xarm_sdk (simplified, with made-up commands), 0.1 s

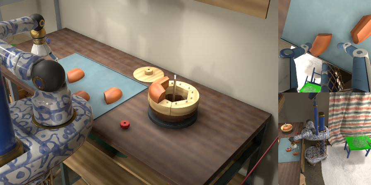R 316 432 79, 0 -1 -100, 7 -100 1, 78, tips 0 -47 147, 40 23 146, -40 24 146. Base. Camera -484 -912 918, 63 56 -54, 67 -74 1
arm.set_servo_cartesian([316.2, 432.5, 79.0, 179.5, -0.2, 3.9])
arm.set_gripper_position(464)
arm.move_thumb(0.0, -47.2, 146.8)
arm.move_index(40.1, 23.2, 146.4)
arm.move_middle(-40.5, 23.5, 146.4)
base.move(0.0, 0.0, 0.0)

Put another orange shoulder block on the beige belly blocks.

arm.set_servo_cartesian([314.9, 433.0, 66.4, 179.5, -0.2, 3.2])
arm.set_gripper_position(467)
arm.move_thumb(0.0, -47.0, 146.7)
arm.move_index(40.0, 23.5, 146.4)
arm.move_middle(-40.3, 23.8, 146.4)
